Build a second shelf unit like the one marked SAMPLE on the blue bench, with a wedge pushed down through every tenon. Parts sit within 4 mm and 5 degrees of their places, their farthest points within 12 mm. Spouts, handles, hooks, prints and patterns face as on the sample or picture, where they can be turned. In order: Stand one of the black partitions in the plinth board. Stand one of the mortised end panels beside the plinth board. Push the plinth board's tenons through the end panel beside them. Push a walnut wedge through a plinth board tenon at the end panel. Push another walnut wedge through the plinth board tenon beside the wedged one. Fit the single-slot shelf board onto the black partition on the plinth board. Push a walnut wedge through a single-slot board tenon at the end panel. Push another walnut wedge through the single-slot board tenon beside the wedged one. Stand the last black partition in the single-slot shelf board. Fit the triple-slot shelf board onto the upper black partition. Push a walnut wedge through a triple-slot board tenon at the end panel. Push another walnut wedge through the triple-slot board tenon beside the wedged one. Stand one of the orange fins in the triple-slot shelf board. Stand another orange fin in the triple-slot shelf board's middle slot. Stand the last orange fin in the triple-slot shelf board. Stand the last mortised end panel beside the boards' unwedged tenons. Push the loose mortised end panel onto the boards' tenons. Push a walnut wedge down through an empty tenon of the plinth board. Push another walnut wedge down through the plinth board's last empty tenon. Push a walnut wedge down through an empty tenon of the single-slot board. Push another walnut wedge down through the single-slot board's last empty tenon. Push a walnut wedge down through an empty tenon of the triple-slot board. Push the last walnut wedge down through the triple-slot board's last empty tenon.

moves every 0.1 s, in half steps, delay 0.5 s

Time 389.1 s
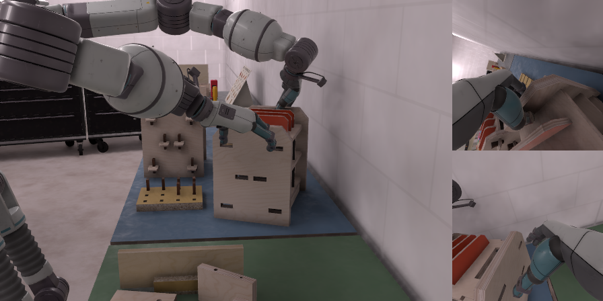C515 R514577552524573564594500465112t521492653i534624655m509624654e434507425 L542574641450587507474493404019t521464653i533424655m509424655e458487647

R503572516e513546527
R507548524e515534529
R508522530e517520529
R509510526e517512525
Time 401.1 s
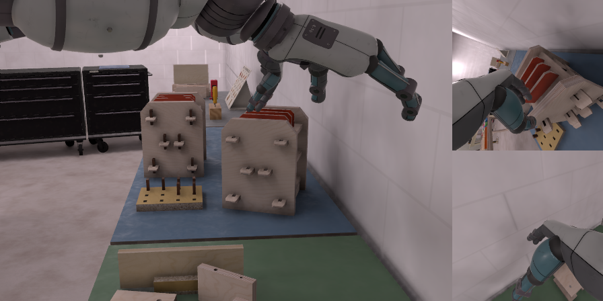C515 R553525420543572555578501438119t521486652i534629654m509630655e403486364 L521555587450587507474493404042t521473653i534411655m509411654e435478594

B490480500
B493485500
B495489500
B497493500
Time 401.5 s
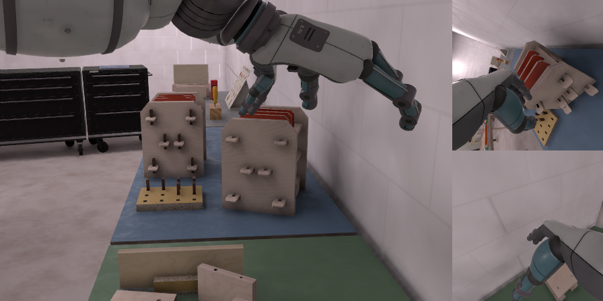C515 R547525406543572555578501437119t521486652i534629654m509630655e397486350 L515555572450587507474493404042t521473653i534411655m509411654e430478580

hold
hold
hold
Li500499500
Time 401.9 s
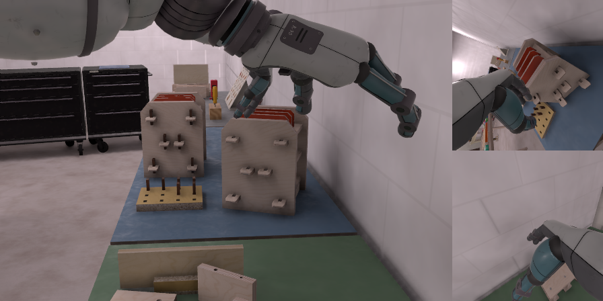C515 R544525398543572555578501438119t521486652i534629654m509630655e394486341 L512555565450587507474493404042t521473653i534411655m509411654e426478571

Lt500506502i499492502m499507496
Lt499519502i495479502m498525479
Lt500529501i491469500m499531460
Lt501529498i493471497m500524451
